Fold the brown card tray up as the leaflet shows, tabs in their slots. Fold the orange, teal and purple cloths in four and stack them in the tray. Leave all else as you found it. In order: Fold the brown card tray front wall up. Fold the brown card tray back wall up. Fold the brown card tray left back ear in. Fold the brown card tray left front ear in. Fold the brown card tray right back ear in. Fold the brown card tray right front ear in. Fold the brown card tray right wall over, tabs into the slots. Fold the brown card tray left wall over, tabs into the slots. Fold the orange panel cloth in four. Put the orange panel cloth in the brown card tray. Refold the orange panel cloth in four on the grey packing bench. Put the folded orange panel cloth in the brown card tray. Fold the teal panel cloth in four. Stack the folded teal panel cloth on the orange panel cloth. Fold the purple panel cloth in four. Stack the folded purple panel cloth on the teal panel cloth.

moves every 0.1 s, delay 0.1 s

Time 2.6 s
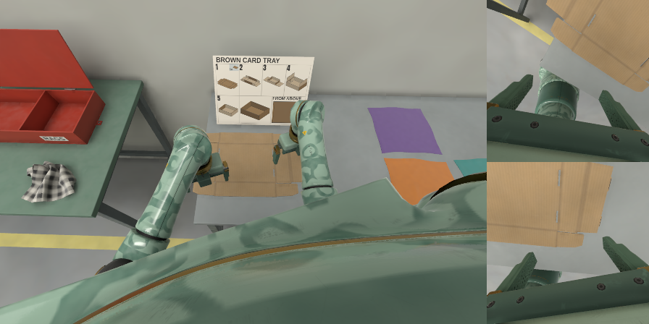C561 R542659345500600500595500532110e546609272 L473650313500600499595501532110e448606247 E482562

hold
Le495499502
L500499500e487498505
L500499500e483498507
Le488498505
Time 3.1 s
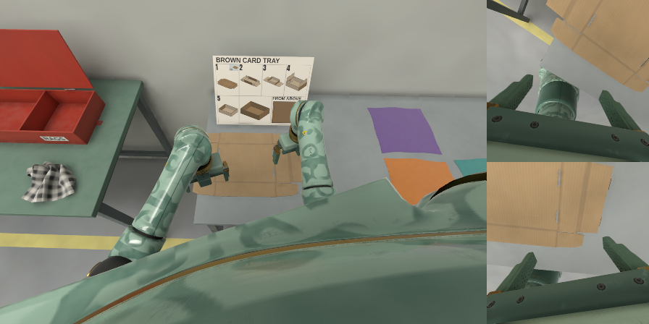C561 R542659345499600500595500531110e546609272 L473650313499600499595501532110e445605248 E482562

hold
hold
hold
hold
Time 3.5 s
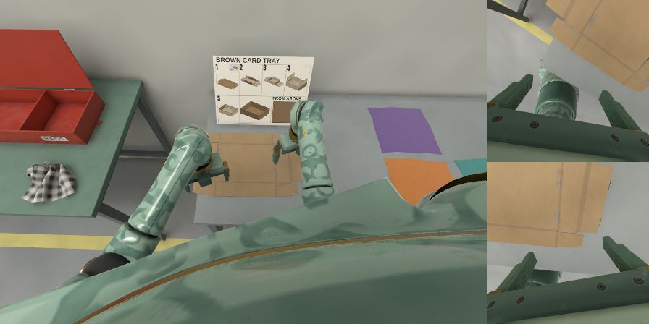C561 R542659345499600500595500531110e546609272 L473650314499600499595501532110e442605250 E482562

hold
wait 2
Re507501500
Re516502501
Re519502501
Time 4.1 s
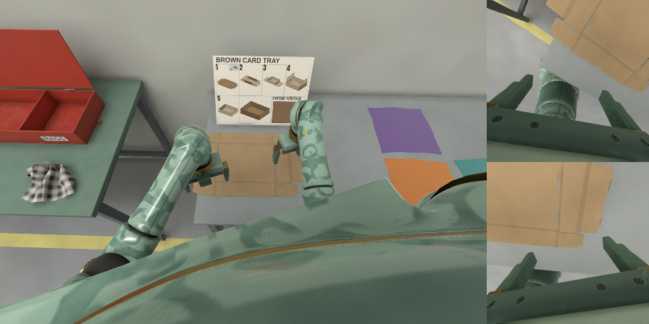C561 R543659345500600500595500531110e547609272 L473650314500600499595501532110e442605250 E482562

R500500499
hold
hold
hold
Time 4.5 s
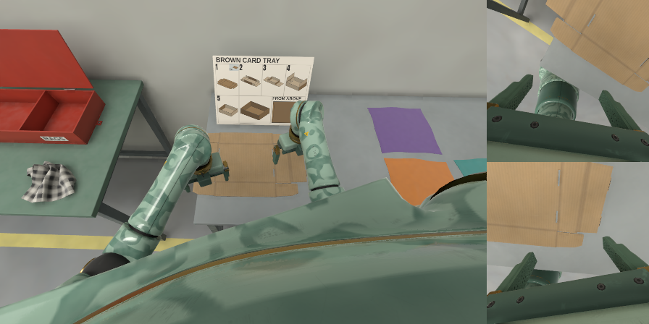C561 R542659345500600501595500531110e552609272 L473650314499600499595501532110e442605250 E482562

hold
hold
B499500493
B498500478
B496501462
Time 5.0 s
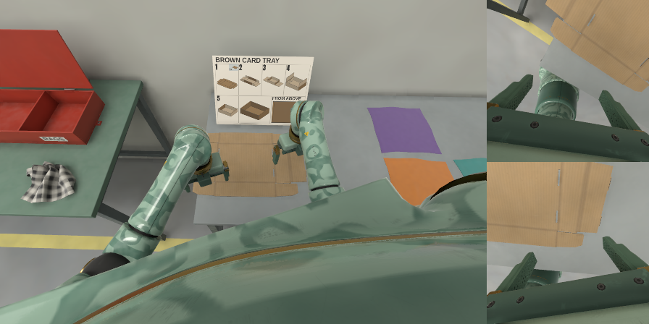C561 R543659345500600500595500531110e552609272 L473650313500600499595501532110e442605249 E482562

B495502448
B494502439
B493501435
B494501437
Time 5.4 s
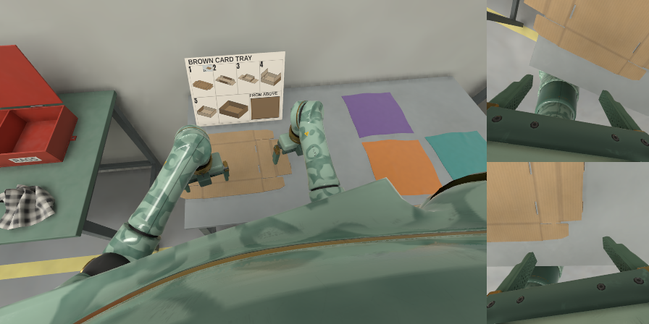C561 R542659345500600500595500531110e552609272 L473650314499600499595501532110e442605250 E482562

B495502445
B495501457
B497501473
hold
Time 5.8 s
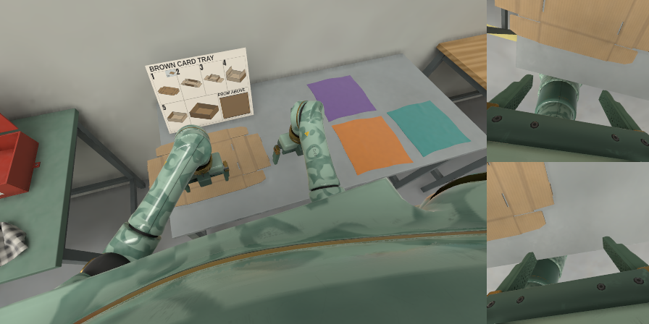C561 R542659345499600500595500531110e552609272 L473650313499600499595501532110e442605249 E482562

hold
hold
hold
hold
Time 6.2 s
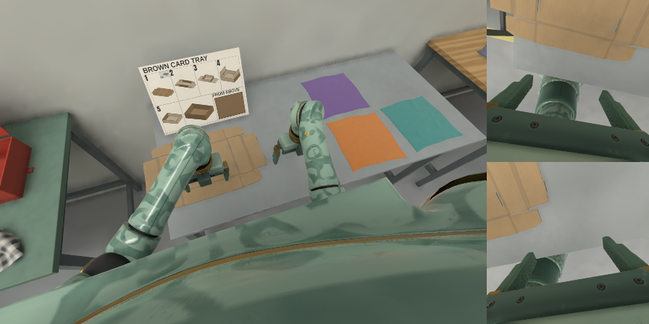C561 R543659345500600500595500531110e552609272 L473650313499600499595501532110e442605249 E482562

hold
R500499500e502504501 L500499500e501504500
Re504509501 Le503509500
R500499500e506513502 L500499500e506514500
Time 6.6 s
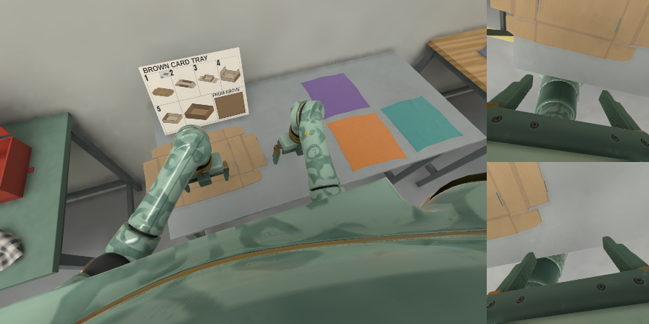C561 R542658345500600500595500531110e552609272 L473650314499600499595501532110e442605250 E482562

Re508515503 Le507516500
Re508516504 Le508516500
R500500500e508514504 L500500499e508514500
R500501500e506510503 L500501499e506511500
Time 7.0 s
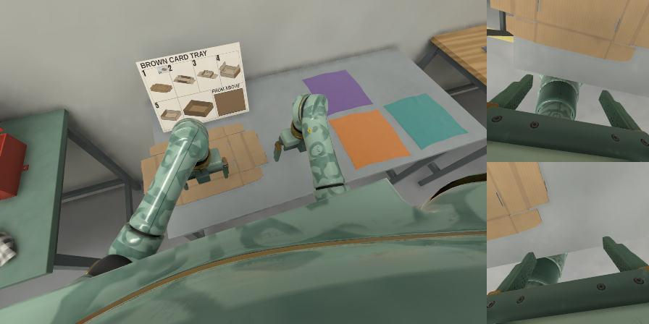C561 R543652344500600501595500531110e555609273 L473643313500600499595501532110e445605249 E482562

Re503506502 Le504506501
hold
hold
hold
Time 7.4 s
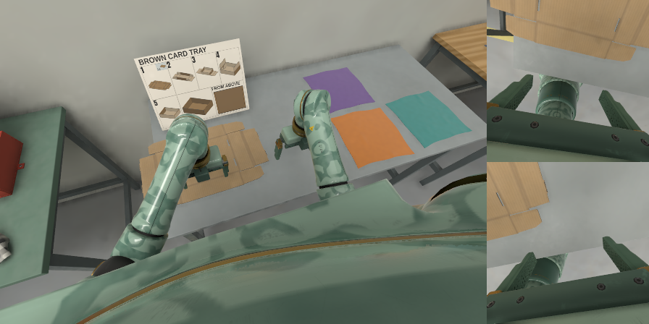C561 R543649344500600501595500531110e557609274 L473640313500600499595501532110e447605249 E482562

E510501
E535502
E566504
E586505
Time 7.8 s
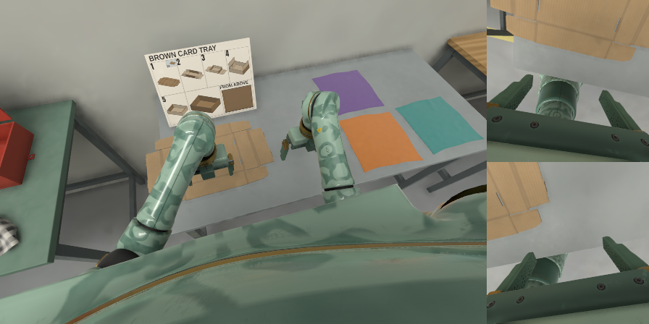C562 R551649341500600501597500524110e559609269 L479640315499600499597501525110e448605253 E486562

E585504
E562503
hold
hold
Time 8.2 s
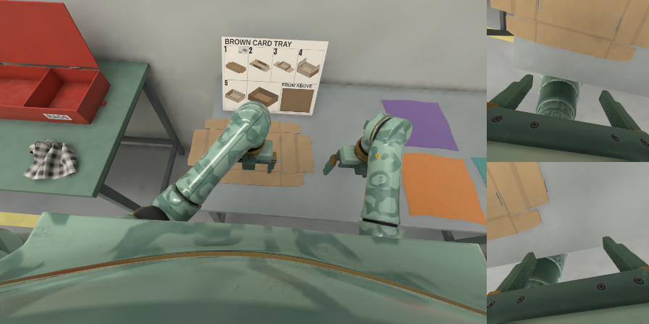C563 R583649319500600501600500491110e567609249 L506640318499600499600501492110e457604270 E505563

hold
hold
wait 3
R499502500 L500502500
R499507499e500507500 L500507500e500507500
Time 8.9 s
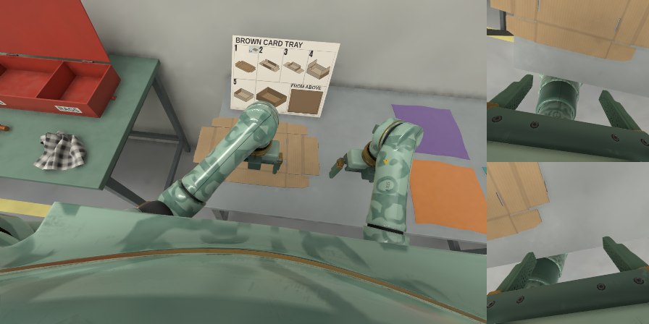C563 R585649317500600501599500488110e567609247 L508640318499600499599501489110e458604271 E507563

R500513499e502515500 L499514500e501515499
R500519500e501520500 L500520500e501521499
R500524500e498521501 L500524500e499521501
R500526500e496521500 L500525500e497521502
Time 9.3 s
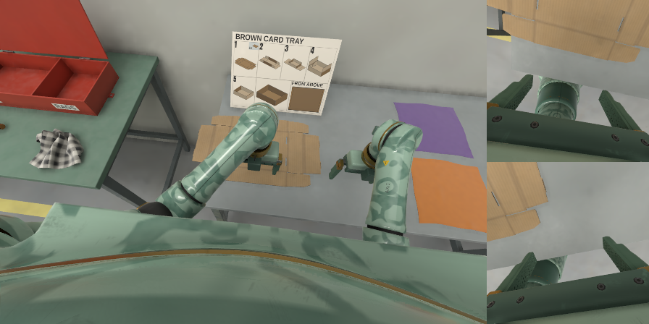C563 R585649316500600501599500488110e567609246 L508641317499600499599501489110e457605271 E507563

R500522499e498521500 L500522500e498521502
R500520499e500521500 L500520499e500521500
R500520500e501521501 L500520499e501521500
R500520500e501521501 L500520499e501521500
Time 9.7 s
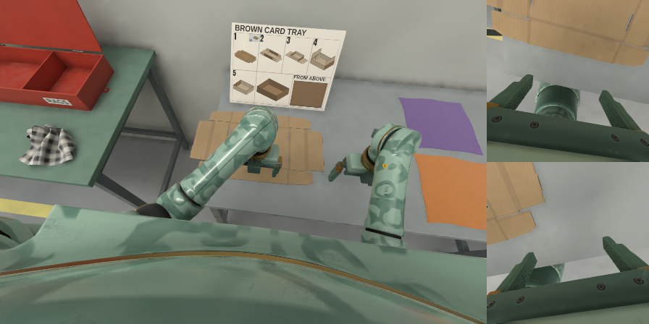C563 R585651315500600501599500488110e566609245 L508642316499600499599501489110e457605270 E507563

R500520500e500521501 L500520500e501521501
R500520500e500521501 L500520500e501521501
R499519500e501521501 L500519500e501521500
R500519500e501521500 L500519500e501521500
